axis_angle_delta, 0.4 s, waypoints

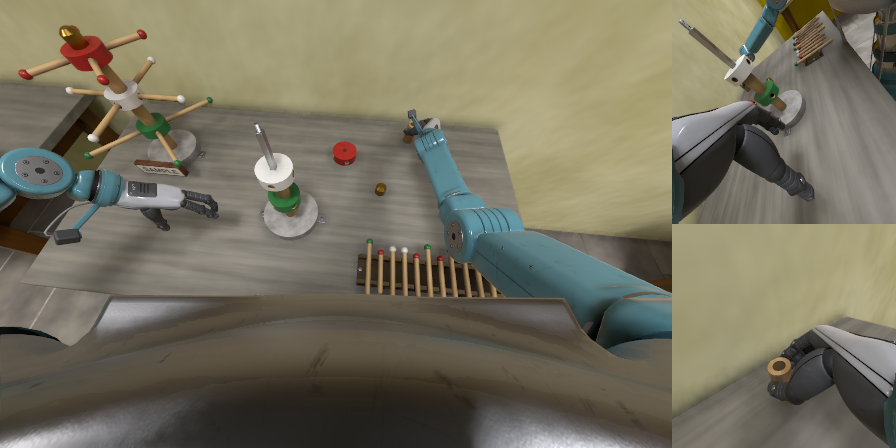R 725 -248 52, 66 38 -65, 50 -87 0, 26, tips 15 28 124, 21 67 125, 4 70 125. L 346 341 132, 0 0 -100, -35 94 0, 94, tips 15 8 124, 21 -101 125, 4 -102 126. Base. Head 0 65. Camera 122 0 599, 42 0 -91, 1 -100 0

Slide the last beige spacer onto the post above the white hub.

right position: 0.0 0.0 0.0; gripper: 1.1; thumb: 0.1 0.8 -0.3; index: 0.0 -0.6 -0.2; middle: 0.0 -0.5 -0.1
left position: 0.0 0.0 0.0; gripper: 9.4; thumb: 0.0 0.0 0.0; index: 0.0 0.0 0.0; middle: 0.0 0.0 0.0
